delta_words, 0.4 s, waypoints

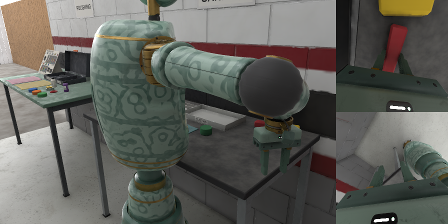R 276 401 644, 1 100 -1, -99 0 -12, 44. L 486 514 1247, 1 100 0, -63 1 -77, 35. Base. Camera 546, -1 33 95, 100 4 0

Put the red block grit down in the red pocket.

R right 0 L left 9 up 53 away 9 tipaway 0 close 4 B500500500
